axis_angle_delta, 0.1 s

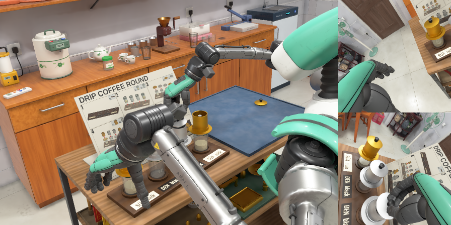R 515 28 193, 0 0 -100, 72 69 0, 5, tips 15 37 125, 24 59 126, 6 55 125, -10 41 61, -22 41 55. L 350 447 243, 0 0 -100, -100 1 0, 96, tips 15 12 123, 21 -106 124, 4 -106 125, -13 -107 122, -28 -104 102. Base. Camera -84 818 685, 56 -70 -43, -80 -60 -7

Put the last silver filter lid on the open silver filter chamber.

right position: 0.0 -0.1 -0.7; gripper: 0.0; thumb: 0.0 0.5 -0.1; index: -0.1 -0.4 -0.1; middle: 0.0 -0.1 0.0; ring: 0.0 -0.1 0.0; little: 0.0 0.0 0.0
left position: 0.0 0.0 0.0
